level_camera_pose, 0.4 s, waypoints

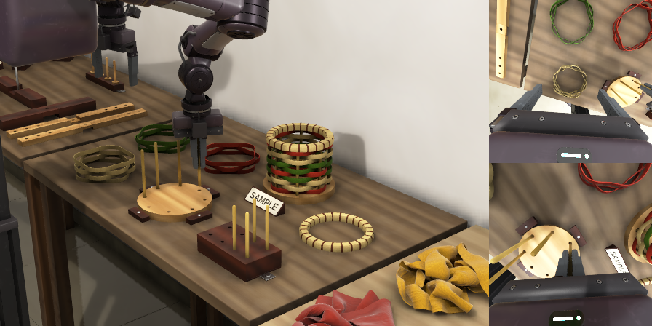R -110 731 1739, 0 100 0, 99 0 17, 6. L -322 584 1941, 0 100 0, 80 0 -60, 110. Base. Camera 821, 0 39 92, 100 1 0
R472683685500600500599500517006 L419646735500600500580500440110 B500500500

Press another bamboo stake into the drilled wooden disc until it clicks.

R472688684500600500599500517000 L420646735
